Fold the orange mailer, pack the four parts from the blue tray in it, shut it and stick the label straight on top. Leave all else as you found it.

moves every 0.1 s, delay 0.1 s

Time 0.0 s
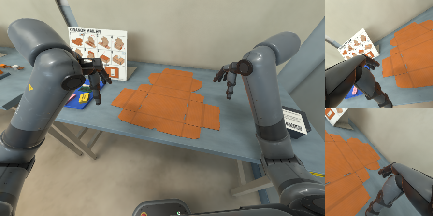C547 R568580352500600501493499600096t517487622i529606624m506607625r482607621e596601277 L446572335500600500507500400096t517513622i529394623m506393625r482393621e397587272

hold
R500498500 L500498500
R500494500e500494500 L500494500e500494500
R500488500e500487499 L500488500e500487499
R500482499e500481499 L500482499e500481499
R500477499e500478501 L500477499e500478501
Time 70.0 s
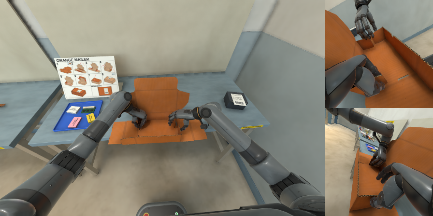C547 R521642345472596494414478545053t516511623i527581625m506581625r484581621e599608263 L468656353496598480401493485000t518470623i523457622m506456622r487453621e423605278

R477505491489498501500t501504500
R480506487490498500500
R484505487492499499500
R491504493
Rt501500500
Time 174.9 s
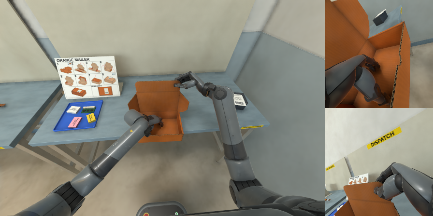C547 R520588371408537513497459591000t518540623i524556625m506551624r487549621e572621263 L491658348501600502430502429084t517503623i528403625m506403625r483403621e426618257

R500508497517499501500i498480491 Lm500496500
R500509498517499501500r500499500e502503489
R500510498517499501500e507502490 Lm500496501
R500511498517499501500e502502492
R500512499517500501500e497502494
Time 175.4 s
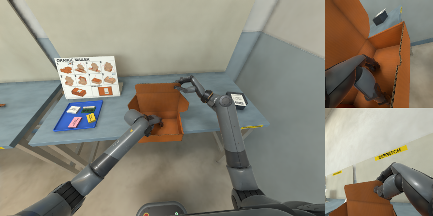C547 R520589367407529524497431573000t520541622i524558626m506550624r487548621e573623256 L491658348500600501430501428084t517503624i528403625m506402624r483403621e426618258

R500513500518500500500t499521490i498476489m500495497e497501496 Lm500497501
R500514500518499500500e497501499 Lt504489501
R500515501517499500500t497520491e495501501
R500516502517500500500e495501503
R500516502517500500500e495500505 Lm500498501
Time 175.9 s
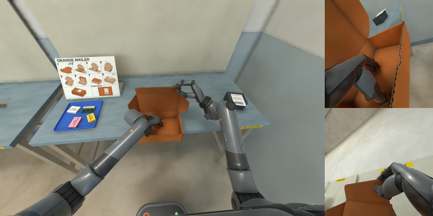C547 R520592364407518532498411546000t520543622i525559626m506551624r487548621e571623255 L491658349500600502430501428084t517503624i528403625m506402624r483403621e426618258

R500515502517500501500e496499507 Lt504490502
R500514503517500501500t498519491m500492496e498498510
R500514503517500500500e500497512 Lm500498501
R501513503517499500500e500496514
R501513503517499500500r500496498e496496516
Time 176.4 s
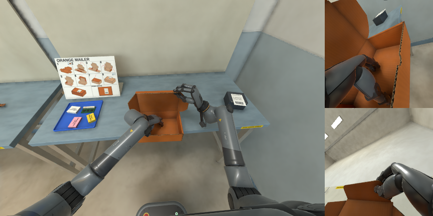C547 R520596363407505537500401515000t519542622i524558625m506552624r487548621e569623258 L491658348500600502430502429084t517503624i528403625m506403625r483403621e426618258

R501513504517500501500e493496517
R501513504517500501500 Lm500498501
R501513504517500500500
R501513505517500500500 Lt503490501
R501512505516500500500 Lt503491501
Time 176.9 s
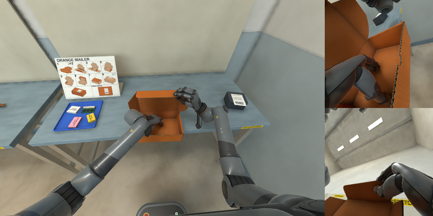C547 R520600362407492537501402482000t518542622i524557625m506552624r487547621e566620266 L491658348501600502430502429084t517503624i528403625m506403625r483403621e426618258

R501509505510499500500
hold
hold
R502503501497500499500t498515493i499483493m500494497r500498499
R504502497494500499500t499505498i500494498m500498499r500499500
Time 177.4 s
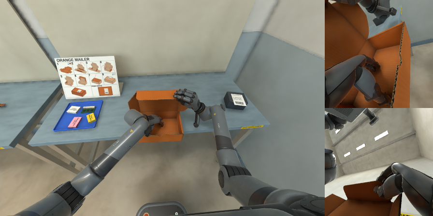C547 R520602362407485534502406466000t518542622i524557625m506552624r487547621e565618272 L491658348501600502430502429084t517504624i528403625m506403625r483403621e426618257

R505502495493499499500t500499500i500501500m500501500r500501500
R506502495492499499500i500502500m500501500r500501500
R509500495490500499500t500499500i500501500m500502500r500502500
R512498495488500499500t500498500i500501499m500501499r500503500
R516495495485499499500t500494500i500503499m500507500r500503498
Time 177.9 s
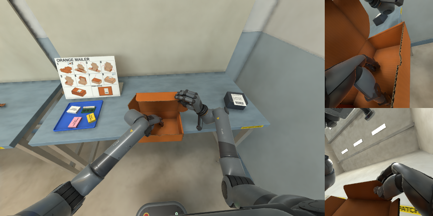C547 R523601357407492536501402481002t518540622i525561626m506555625r487550622e567622261 L491658348501600502430502429084t517504623i528403625m506403625r483403621e426618257

R519493496482499499500t499487501i501508499m500512500r498520501e519503476 L499516499
R520494496481500499500t499483501i501514498m500515499r498521500e522502475 L500504496
R518496495482500499500t499480501i502518498m500516500r498522500e521500476 L500492493
R511497496489500499500t499480500i502518499m500514500r498518499 L501490494
R503498497497500500500t500481500i501515501m500516501r499514501 Lt499504499m500502499
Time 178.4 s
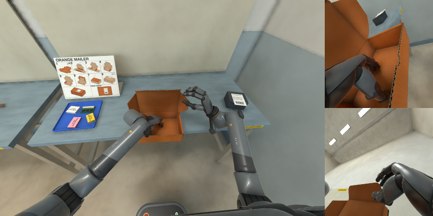C547 R532598353407506536499401512041t517519624i527579624m506574625r485575621e577622248 L491655345501600501430501428077t519495625i528403625m506401625r483403621e425618254

Rt500481500i501512501m500518500r499516500 L499499499t498507499
R498501501i501509501m500516500r499514500 Lt497507499m500502499
R499501501
hold
R501500498 L501499499t500501500
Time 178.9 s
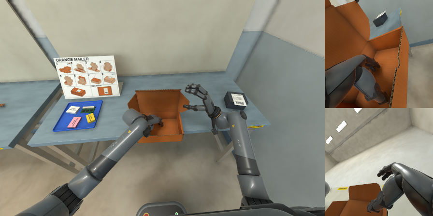C547 R532598353407506536499401513083t517497624i528596625m506596625r483596621e577623248 L491655345501600501430501429082t517502624i528403625m506403624r483403621e425618254

R501499497 L502499498
R501499497 L502499498
R500500498
hold
hold
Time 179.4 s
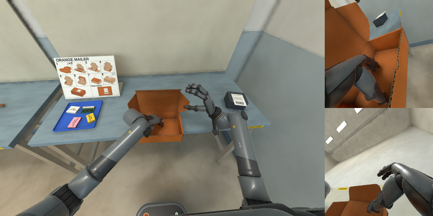C547 R532597352407506536499401513083t517497624i528596625m506597625r483596621e577623247 L491654344501600501430501429083t517503624i528403625m506403624r483403621e425618254

R504505494492500498500 L501484495t500499500i500502500m500502500r500501500e501501499
R507509489485500496500 L501467491t500494500i499507500m500508500r501506500e500500499
R509510485482500495500 L501461489500499500500t500489500i499512500m500512500r501511500
R509510486482500495500 L501464488500497501500t500489500i499512500m500512500r501511500
R508511487482500495500 L501475489500491501500t500490500i499512500m500512500r501511500
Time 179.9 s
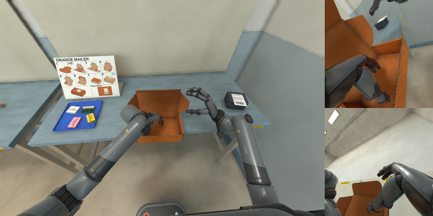C547 R535601348407517534494405531083t517497624i528596625m506597625r483596621e584621239 L492643341501600501430502428070t517497624i527410625m506411624r483409621e425618254

R507512488482500495500 L502487490499485500500t500490500i499512500m500512500r501511500
R507512487482500495500 L503495490499482500500t500490500i499512500m500512500r501512500
R509511489482501495500e531480485 L503497490500482500500t500491500i500505500m500505500r501511500
R512510503483501495500e532478501 L502498490500482500500t500491500i499505500m500505500r501506499
R516510520484501495500 L502498490500482500500t500499500m500501500r500504499
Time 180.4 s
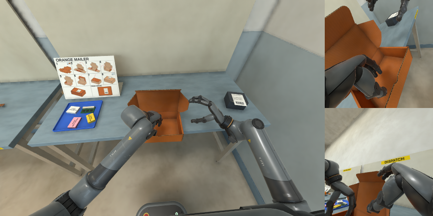C547 R540608341410537524486424564083t517497624i528596625m506597625r483596621e602611230 L493635335501600501455501411036t517481624i526428625m506428624r485429621e430622249

R517510528483501495500 L502499492500482500500t500495499i499507499m500504500
R517509529483501495500 L503500492499482501500t500497500i500501500m500502500r500501500
R518508527484502495500 L503499490499482501500t500494499i500502500e508502498
R518508526484502495500 L502499489500482500500t500499500i500498500e501500502
R518509526484502494500 L501505491500484500500e501501500
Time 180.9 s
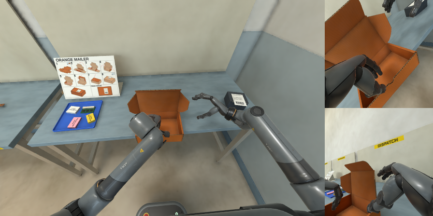C547 R549613353414549514482446582083t517497624i528596625m506597625r483596621e612601241 L494634330500600500485500401026t517475624i525432625m506432624r485431621e436624245

R518509527484502494500 L501512493500487500500e501500498
R518509528484502494500 L501520496499492501500e497500496
R517509527484502495500 L500525499
R516508525486502495500 L500525500500499500500
R514506521488501495500 L499521500
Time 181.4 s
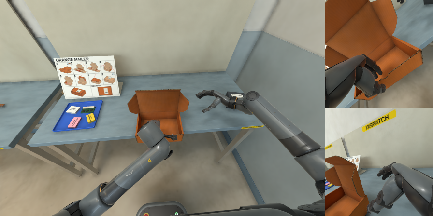C547 R559618368419559499481476595083t517497624i528596625m506597625r483596621e617589258 L494642327500600500505500400027t517475623i526431624m506432624r485431621e435624244

R508503512493501497500 L500512499
R503501504 L500505499
hold
hold
R499500499500500500500
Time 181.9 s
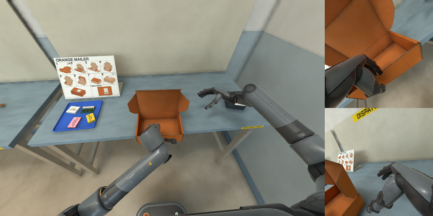C547 R563620374422562493482487597083t517497624i528596625m506597625r483596621e616586265 L494648327500600500505500400027t517475623i526431624m506432624r485431621e434624241

R499500500
hold
L499499500
hold
hold
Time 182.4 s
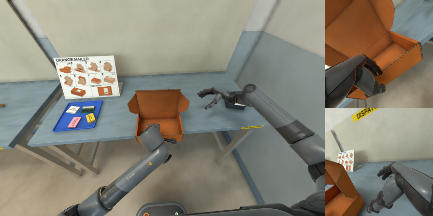C547 R563620374422562493482488598083t517497624i528596625m506597625r483596621e616586265 L494648327500600500505500400027t517475623i526431624m506432624r485431621e434624241

hold
Lt500495500i500504500m500505500r500504500
hold
Li500504500m500505500r500504500
Lt500496500i500504500m500505500r500504500
Lt500496500i500504500m500505500r500504500
